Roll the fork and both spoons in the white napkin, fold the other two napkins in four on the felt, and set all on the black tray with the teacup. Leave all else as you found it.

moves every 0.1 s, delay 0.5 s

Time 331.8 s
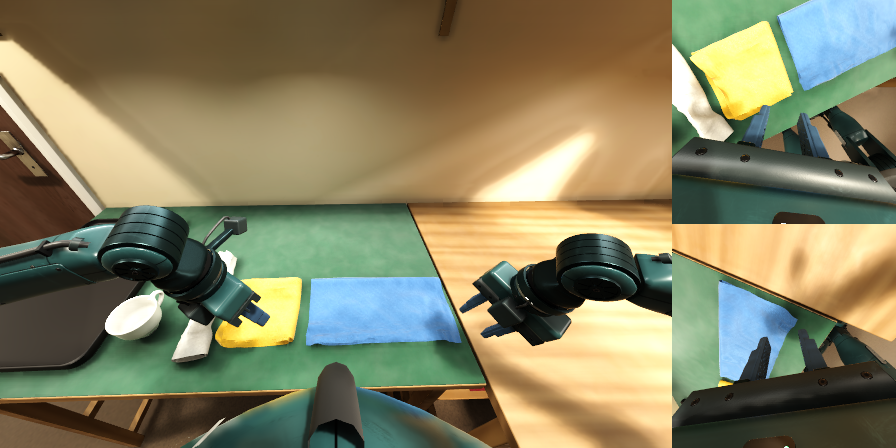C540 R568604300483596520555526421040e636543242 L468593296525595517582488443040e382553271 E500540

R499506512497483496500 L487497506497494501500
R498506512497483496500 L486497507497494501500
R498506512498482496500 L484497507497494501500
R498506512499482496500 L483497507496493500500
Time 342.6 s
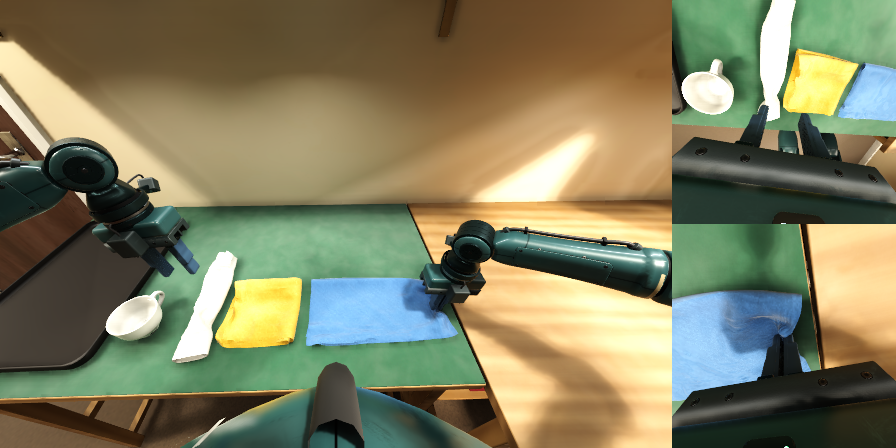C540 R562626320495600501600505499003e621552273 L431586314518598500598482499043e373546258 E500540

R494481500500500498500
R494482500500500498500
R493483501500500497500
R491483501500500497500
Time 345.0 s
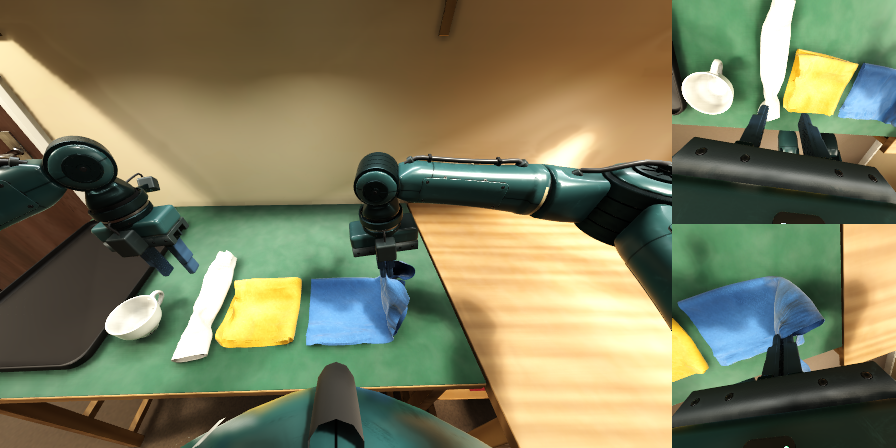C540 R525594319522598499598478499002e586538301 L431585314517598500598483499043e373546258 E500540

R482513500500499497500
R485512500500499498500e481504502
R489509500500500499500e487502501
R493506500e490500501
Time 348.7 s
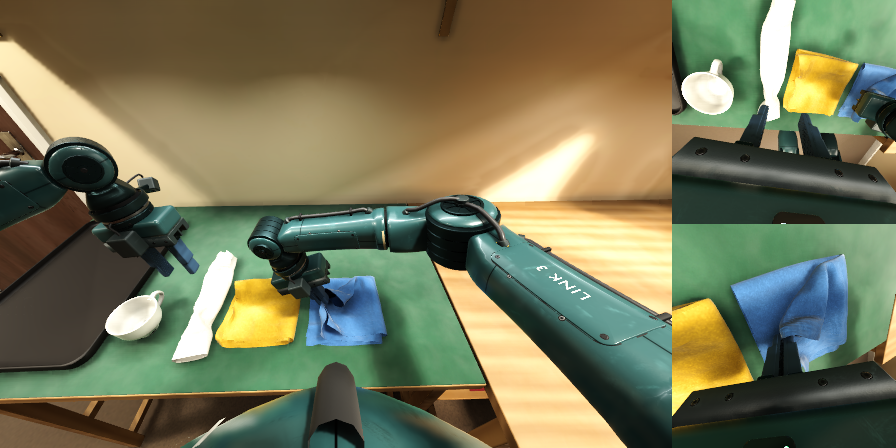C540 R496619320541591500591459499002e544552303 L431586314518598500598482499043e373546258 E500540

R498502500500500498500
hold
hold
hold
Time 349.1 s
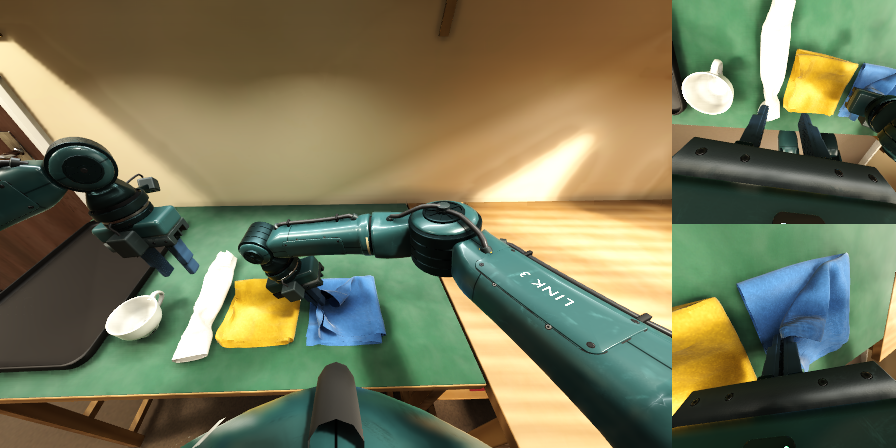C540 R493621319548588500588452500002e538554301 L431586314518598500598482499043e373546258 E500540

R500500500500500500513
hold
hold
hold
R499500500500500501500
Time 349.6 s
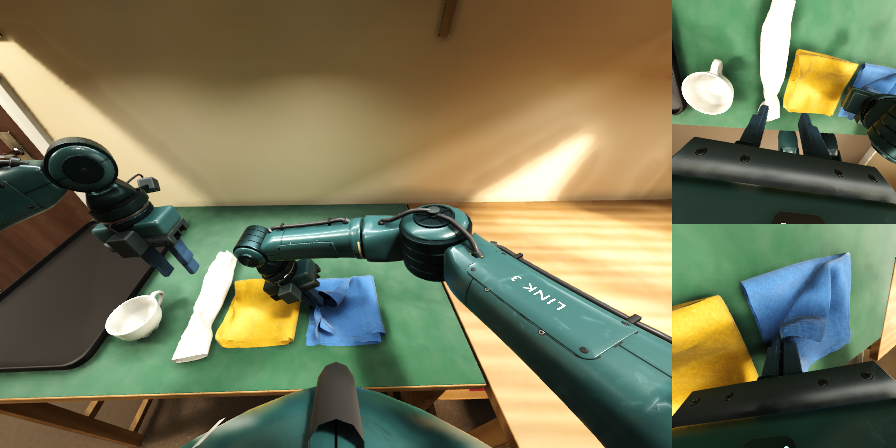C540 R493622319549587500587451500002e536554301 L431586314518598500598482499043e373546258 E500540

R497500501500500502500
R495499501500500503500
R493499501500500504500
R492499502500500505500
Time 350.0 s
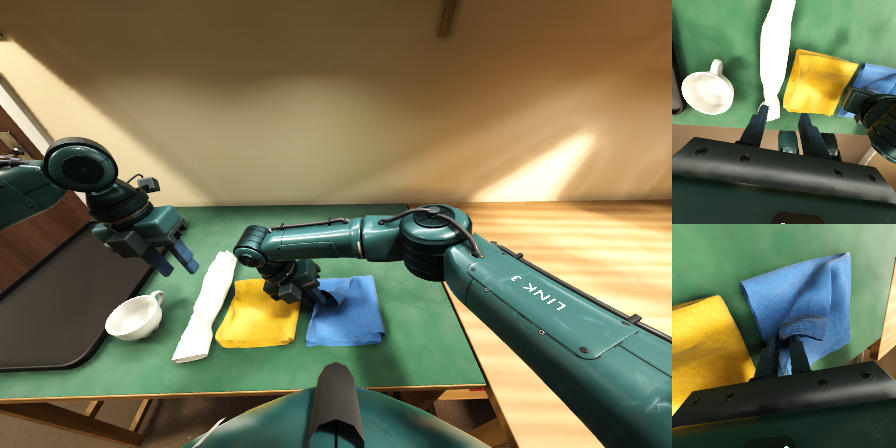C540 R493622319549587500587451500015e536554301 L431586314518598500598482499043e373546258 E500540

R491499503500500506500
R492500502500500505500
R494500501500500503500
R496500501500500502500
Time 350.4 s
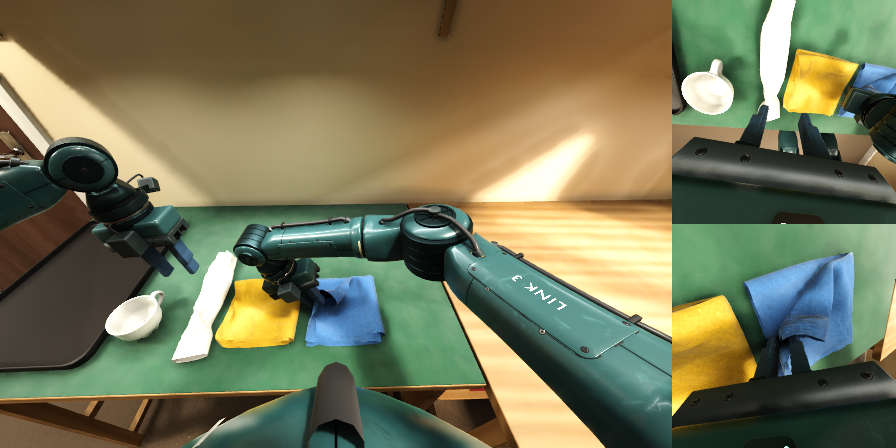C540 R491622320546589500589454500015e536554301 L431586314518598500598482499043e373546258 E500540

hold
hold
hold
R501500502500500501500
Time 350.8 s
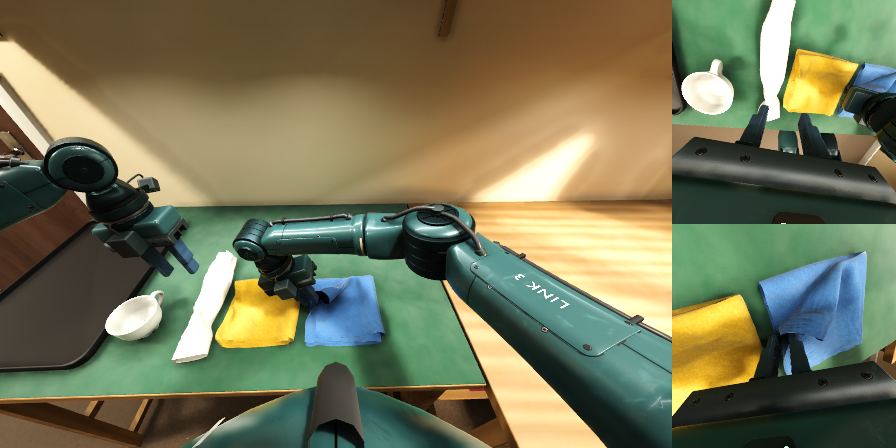C540 R488621321539592500592461500015e537554301 L431586314518598500598482499043e373546258 E500540

R501499505500500502500
R501498508500500503500
R502498511500500503500
R502498513500500503500
R501498513500500504500
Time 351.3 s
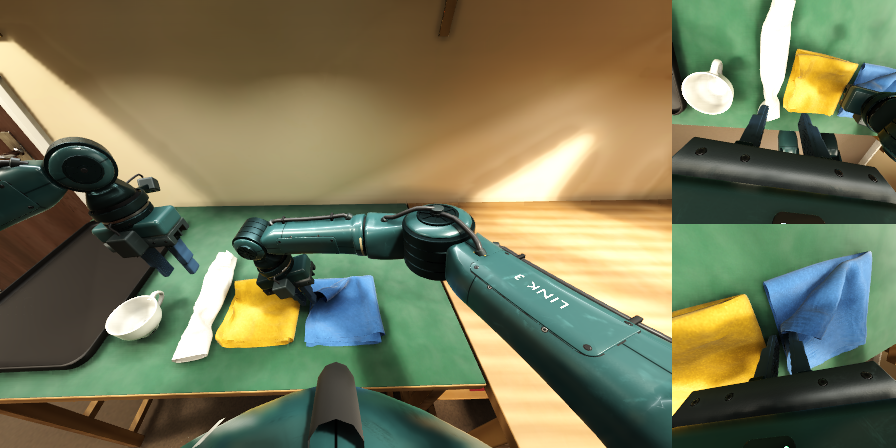C540 R487621321538593500593462500015e537554301 L431586314518598500598482499043e373546258 E500540

R499499513500500504500
R498499513500501503500
R495499513500500503500e496496499
R494499514500500503500
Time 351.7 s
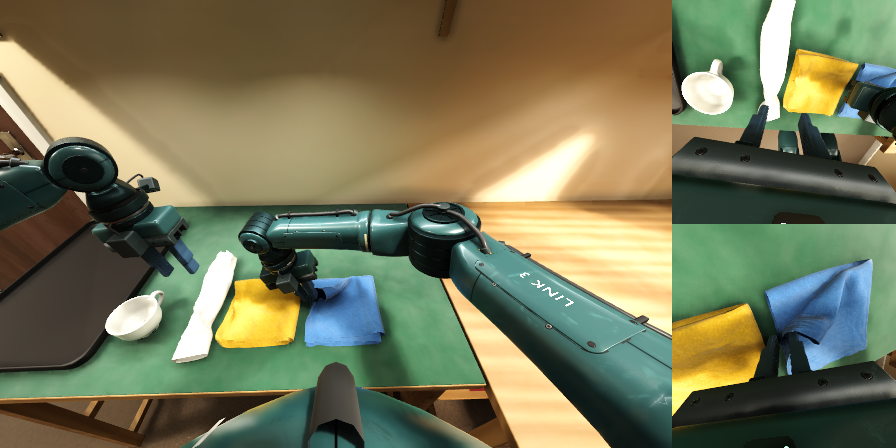C540 R488621325534594500594466500015e539553302 L431586314518598500598482499043e373546258 E500540

R494498514500500503500
R494499512500500504500
R495498509501500504500
R497497506501500504500
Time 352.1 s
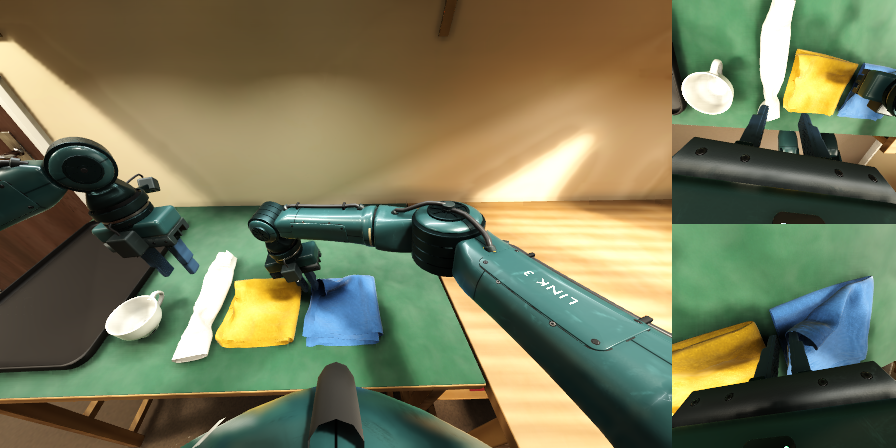C540 R487620331529596499596471499015e539553302 L431586314518598500598482499043e373546258 E500540

R499492503500500505500
R502486500500500506500
R503481498500500506500
R504478497500500506500
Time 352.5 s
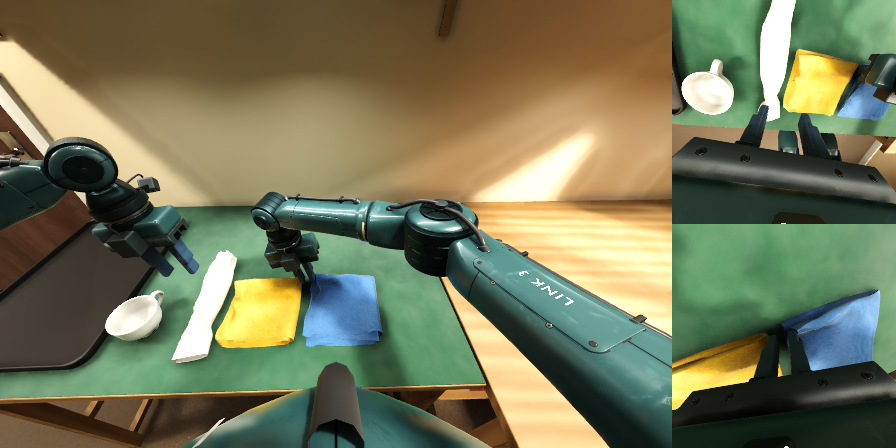C540 R485619336523597499597477499015e537552301 L431586314518598500598482499043e373546258 E500540

R503480498500500505500
R503486499500500504500
R501493499
hold
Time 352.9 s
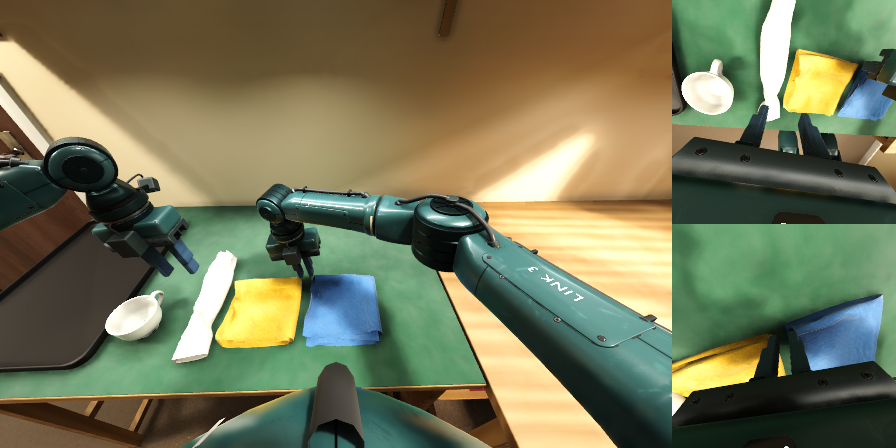C540 R485615337516599500599484499015e543550303 L431586314518598500598482499043e373546258 E500540

R500500500
hold
hold
hold
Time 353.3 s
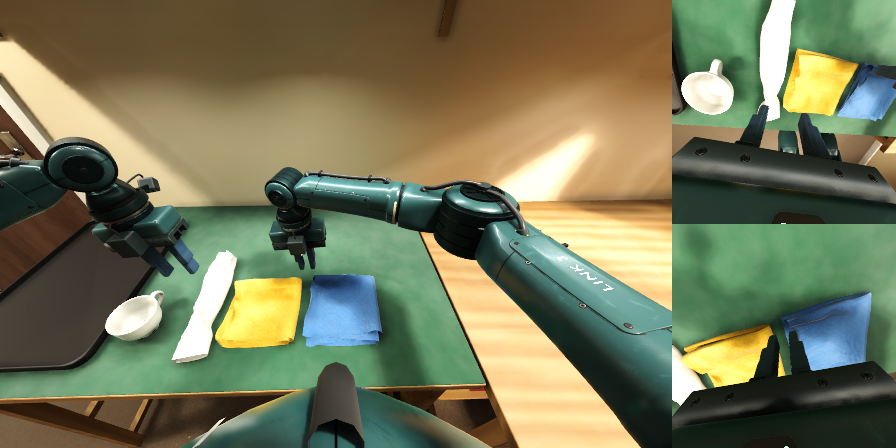C540 R486607336508600500600492499015e549547305 L431586314518598500598482499043e373546258 E500540

R504500498500500500505
R510501496500500501511
R517502494500500502500e524499502
R523502491499500503507e531498502
R529502488499500503500
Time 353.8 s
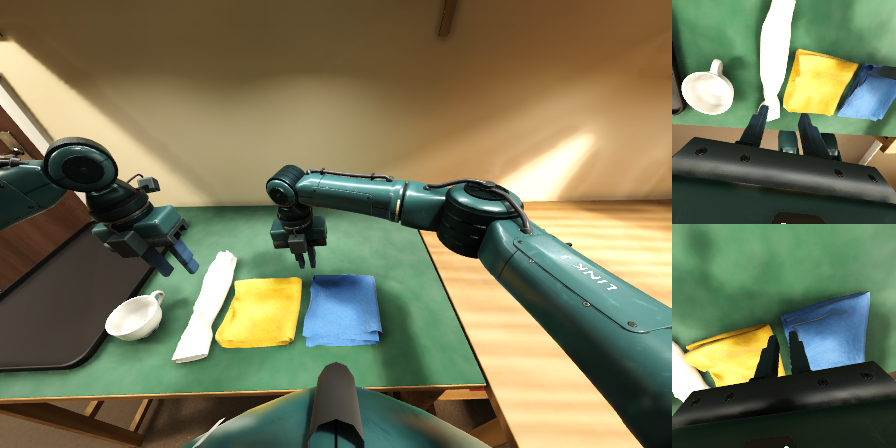C540 R486607336509600500600491499015e549547305 L431586314518598500598482499043e373546258 E500540

R532503487500500503505
R534504487500500504500
R535505486499500504506
R533505486500500504500
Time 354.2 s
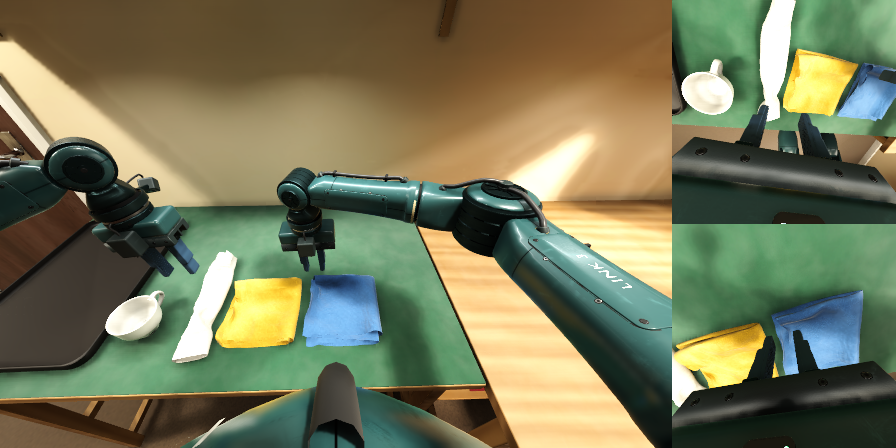C540 R493608334506600500600494499032e559547305 L431586314518598500598482499043e373546258 E500540

R530505487500500504505
R525505489499500503500
R519506491499500502500
R514509493500500502500 L500500500
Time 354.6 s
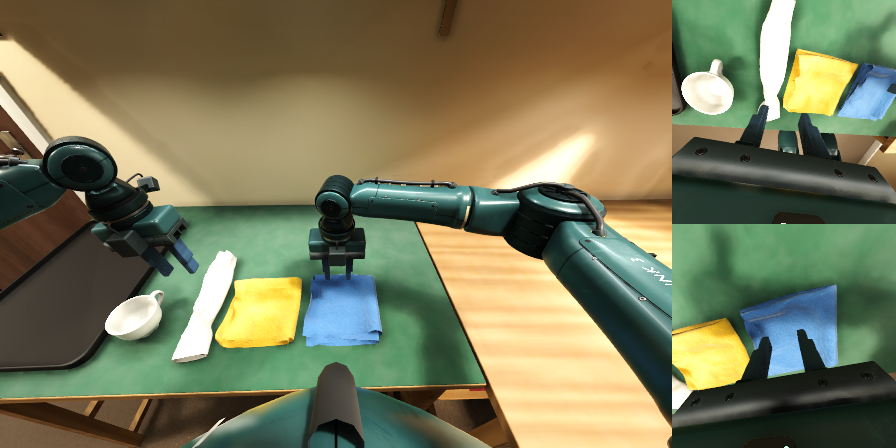C540 R508609328500600500600500499043e578549303 L431585314518598500598482499043e373546258 E500540

R511511494500500502500
R509512494500500502500
R507513495
R505512497500500501500
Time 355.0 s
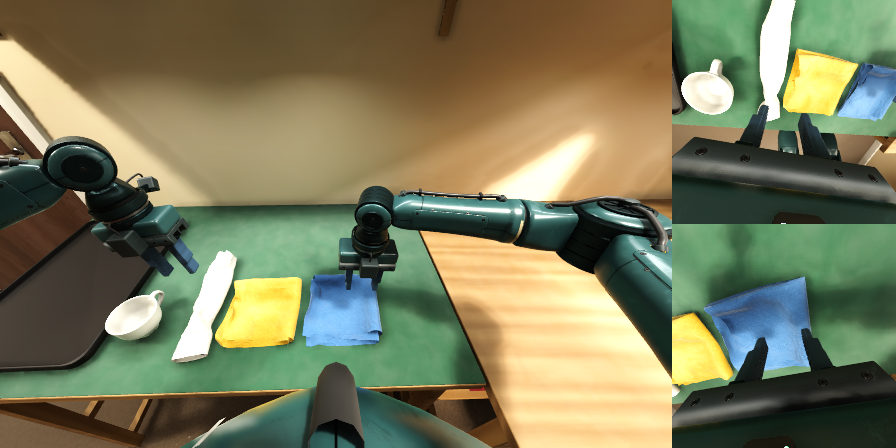C540 R520612322495600500600505499048e592551298 L431586314518598500598482499043e373546258 E500540

R503508498
hold
hold
R500500500
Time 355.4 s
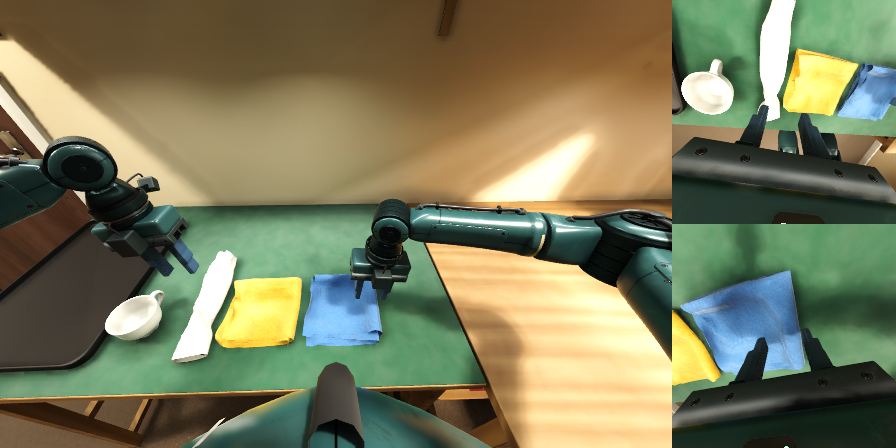C540 R523617320492600500600508499048e597553294 L431585314518598500598482499043e373546258 E500540

hold
R500501500
R500502500
R500504500e499498501
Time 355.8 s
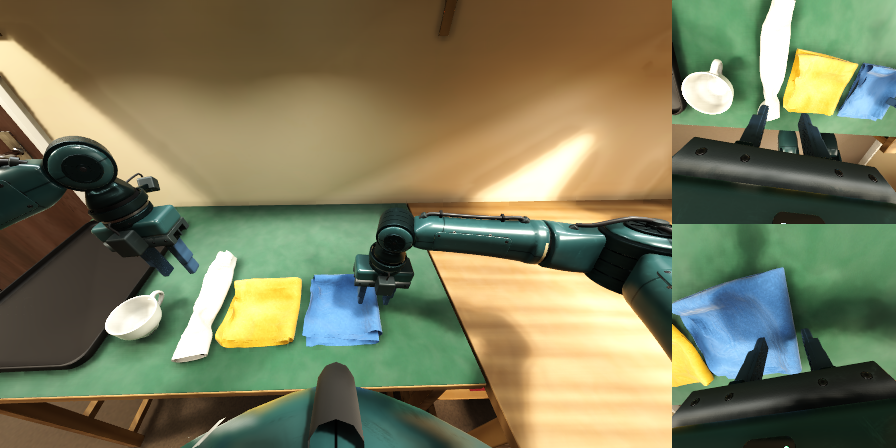C540 R524619319492600500600508500048e599554294 L431585314518598500598482499043e373546258 E500540

R500507500
R499510500
R499511500
R500510500
R500508500
R500505500
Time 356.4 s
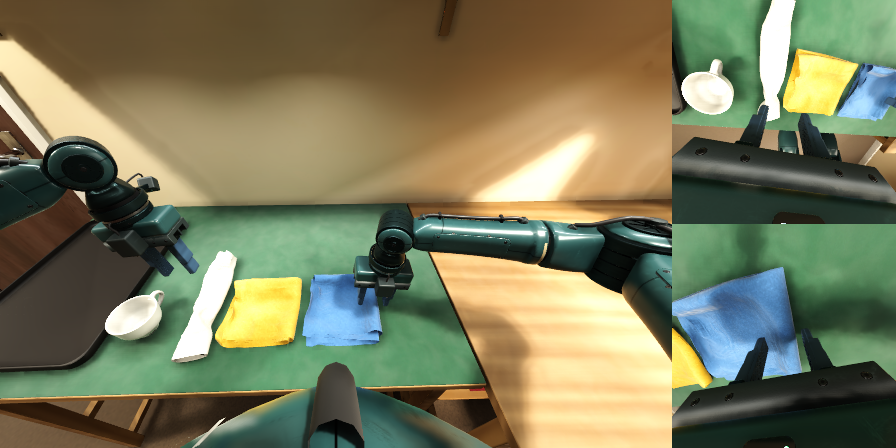C540 R524621320492600500600508500048e598554294 L431585314518598500598482499043e373546258 E500540

R500502500
hold
hold
R499502500499500501495
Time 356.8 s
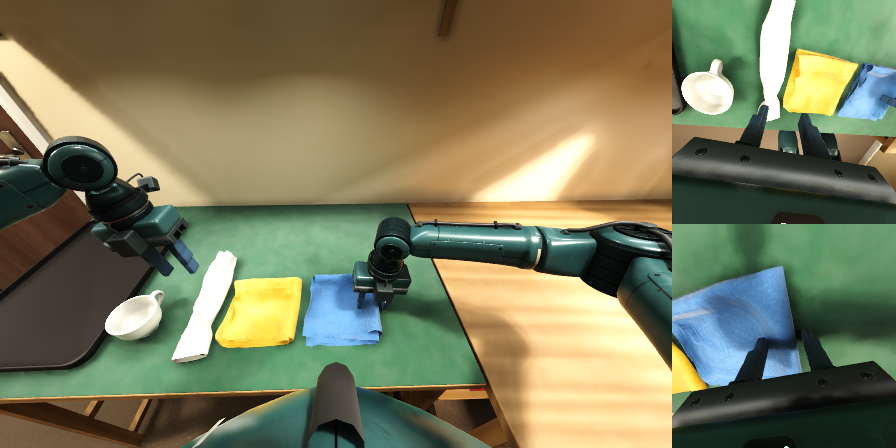C540 R524625320492600500600508500048e598557294 L431585314518598500598482499043e373546258 E500540

R498502500499500502490
R496502500
R494502499500500502494
R494502499
R494502499500499503494
R494502499
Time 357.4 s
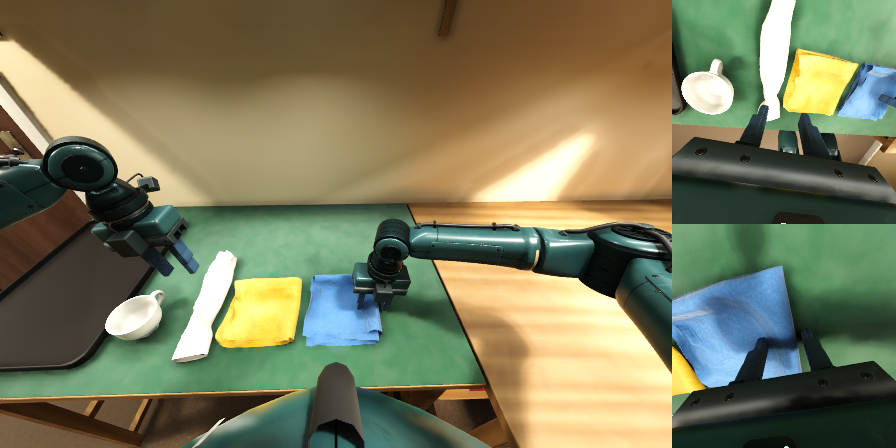C540 R524625320492600500600508499041e598557294 L431585314518598500598482499043e373546258 E500540

R495502499500500503494
R494502499
R494501499499499503494
R494501499
